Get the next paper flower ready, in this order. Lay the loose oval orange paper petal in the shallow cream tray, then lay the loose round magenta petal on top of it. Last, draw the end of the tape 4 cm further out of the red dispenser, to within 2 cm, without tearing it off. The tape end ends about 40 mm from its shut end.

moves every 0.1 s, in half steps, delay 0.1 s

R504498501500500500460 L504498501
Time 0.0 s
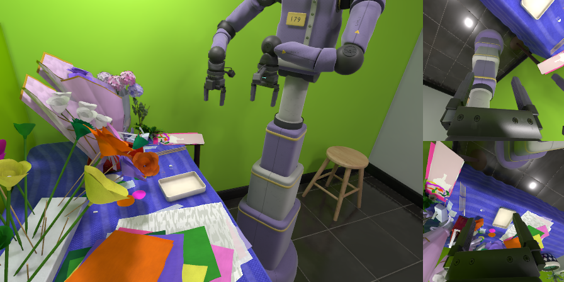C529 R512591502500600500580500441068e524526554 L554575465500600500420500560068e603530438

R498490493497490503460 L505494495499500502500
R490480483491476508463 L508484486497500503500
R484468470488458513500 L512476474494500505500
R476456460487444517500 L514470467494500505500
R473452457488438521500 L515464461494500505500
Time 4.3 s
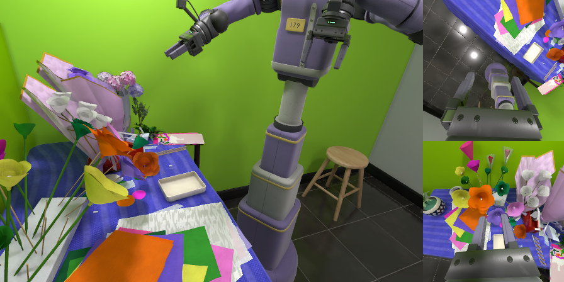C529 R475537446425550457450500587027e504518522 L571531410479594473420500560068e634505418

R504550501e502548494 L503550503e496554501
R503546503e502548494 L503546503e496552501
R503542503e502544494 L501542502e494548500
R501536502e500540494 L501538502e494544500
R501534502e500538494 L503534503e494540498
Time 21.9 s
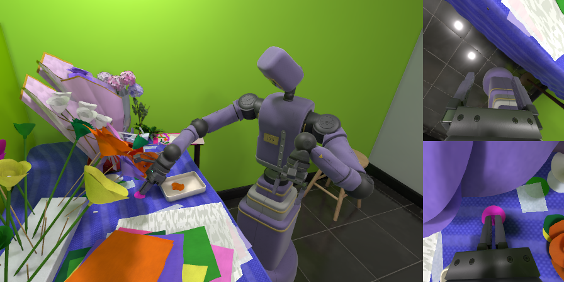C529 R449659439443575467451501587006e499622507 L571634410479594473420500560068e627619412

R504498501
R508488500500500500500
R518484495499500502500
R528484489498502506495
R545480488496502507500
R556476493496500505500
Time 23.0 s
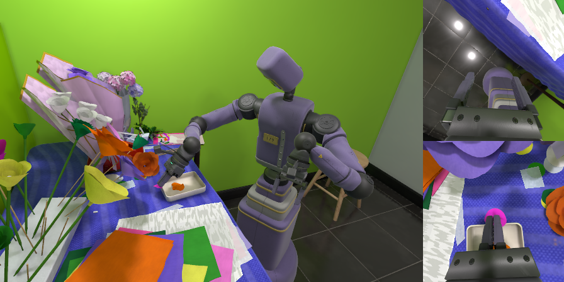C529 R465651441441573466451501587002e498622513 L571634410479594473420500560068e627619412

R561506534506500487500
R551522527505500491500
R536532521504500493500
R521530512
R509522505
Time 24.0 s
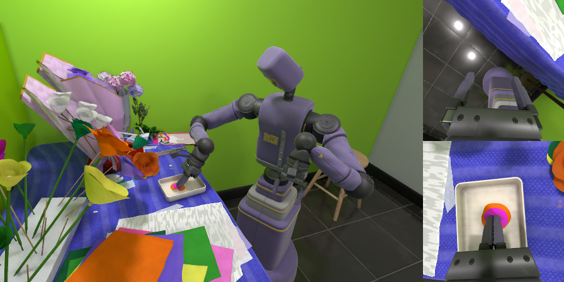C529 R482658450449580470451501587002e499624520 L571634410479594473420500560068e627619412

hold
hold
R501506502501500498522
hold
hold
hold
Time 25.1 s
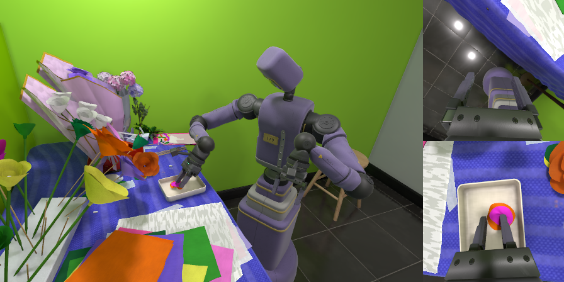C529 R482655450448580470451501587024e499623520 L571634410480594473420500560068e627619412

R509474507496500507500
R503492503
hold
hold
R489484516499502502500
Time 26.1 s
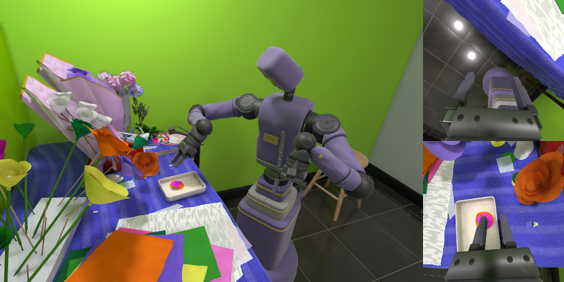C529 R475639462440574471457501590024e497614529 L571634410479594473420500560068e627619412

R443446561498510508500
R440452564498508508500
R436458563498506506500
R434464562498506506500
R432472562498504508500
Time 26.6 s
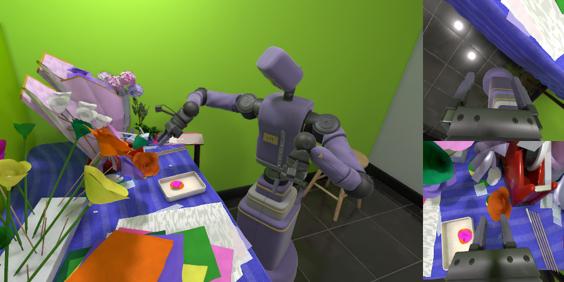C529 R457626479434570474464500593024e500599545 L571634410479594473420500560068e627619412

R428478563498502508500
R428482561498502508500
R433486558498500508500
R444490549498500506500
R460490536499500504500
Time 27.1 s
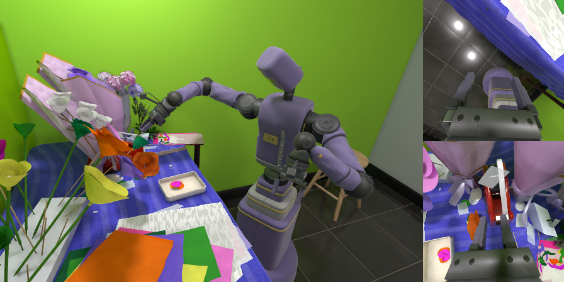C529 R437621495429565473465500594024e505589552 L571634410480594473420500560068e627619412

R480494517
R496498505499500502500
hold
hold
hold
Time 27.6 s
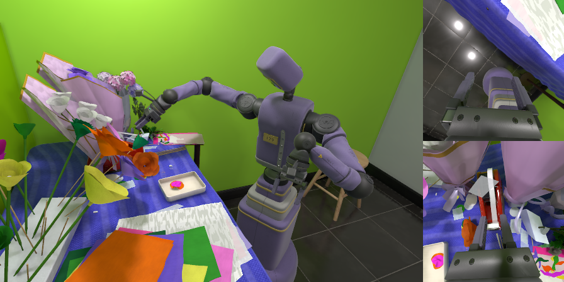C529 R433621498428564473465501594024e506588553 L571634410480594473420500560068e627619412

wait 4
R504498499
hold
hold
hold
R485500494501500498500
R465502486
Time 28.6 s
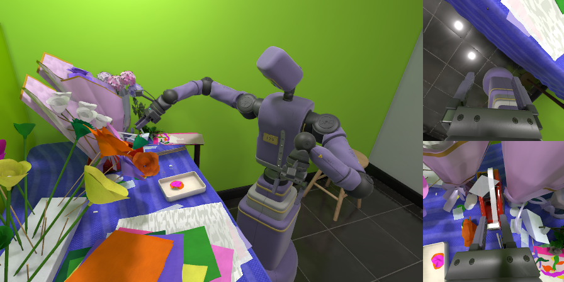C529 R433620498428564473465501594024e506588553 L571634410480594473420500560068e627619412

R457508483501498496500
R459512484503498497500
R472518488502498499500
R488520492
R499516498
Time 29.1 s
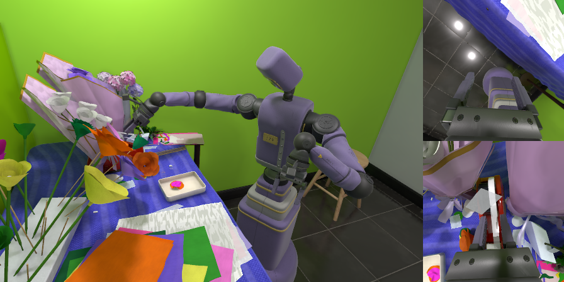C529 R422624494431567473463500593024e499601542 L571634410480594473420500560068e627619412

R502514501
hold
hold
hold
R504498501500500500495
hold
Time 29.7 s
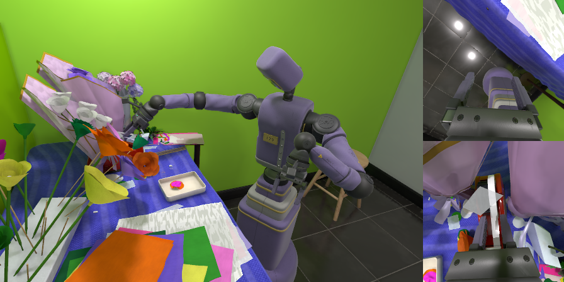C529 R422627493431567473463500593024e498603541 L571634410480594473420500560068e628619412

hold
R506498502500500500495
hold
R504498501500500500496
hold
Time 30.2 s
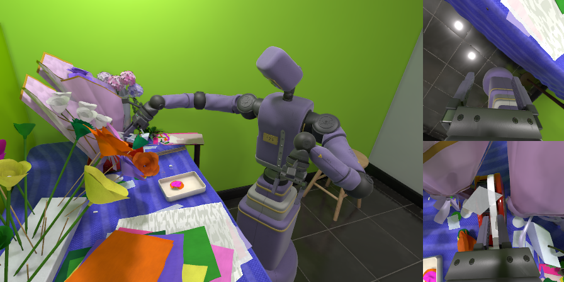C529 R422627494431567473464500593012e498602541 L571634410480594473420500560068e627619412

R504498499500500500497
hold
R504498499499498502497
R508500502
R515502504
R523504507500500500500
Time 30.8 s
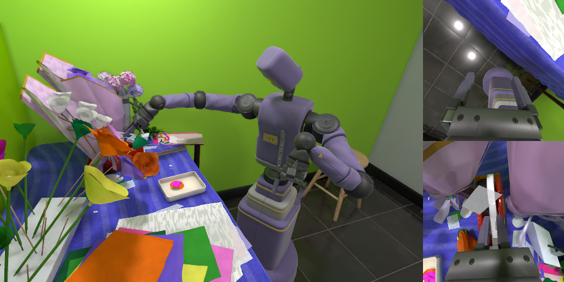C529 R422627494431567473463500593011e499602542 L571634410480594473420500560068e628619412

R526506510
R528506510
R530506511
R528506510
R527504508
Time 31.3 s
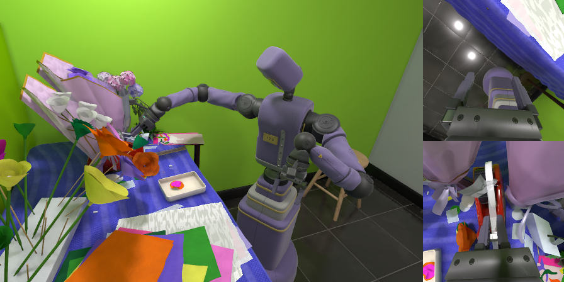C529 R428629496430567473464500593011e502595548 L571634410480594473420500560068e628619412

R519504506
R512500503
hold
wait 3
R504498501500498500521
hold
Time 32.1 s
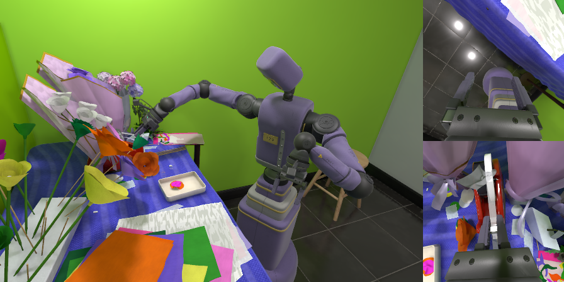C529 R431630497431567473464500593011e504591550 L571634410480594473420500560068e628619412

hold
hold
R504494501
R506476502
R508456502
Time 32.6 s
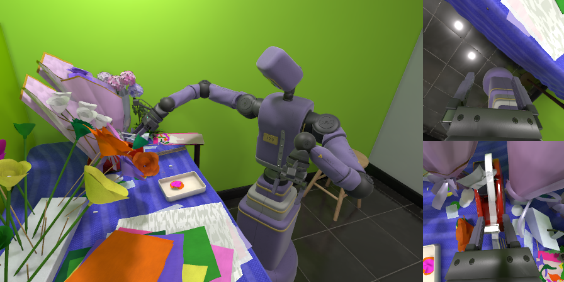C529 R431630497431567473463500593032e504591550 L571634410480594473420500560068e627619412

R509442505
R513438506
R515444506
R513454506
R510474503
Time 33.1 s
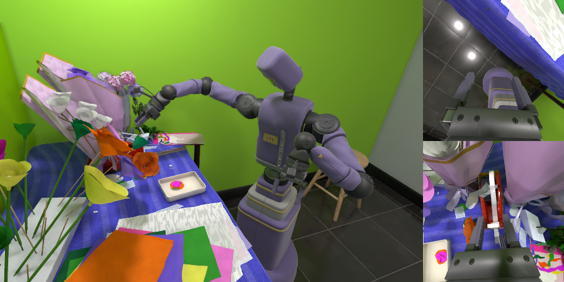C529 R433617498431567472463500593032e505588552 L571634410480594473420500560068e627619412

hold
hold
hold
hold
hold
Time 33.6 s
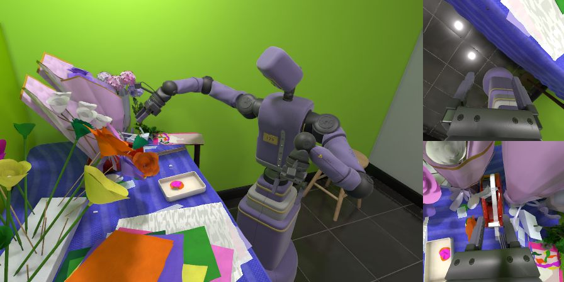C529 R434613498431567472463500593032e506587552 L571634410480594473420500560068e627619412

hold
hold
hold
hold
hold
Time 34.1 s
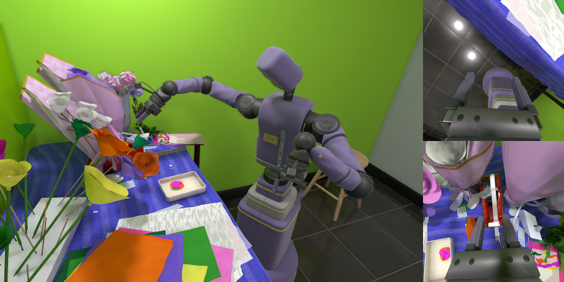C529 R434613498431567472463500593032e506587552 L571634410480594473420500560068e627619412

done
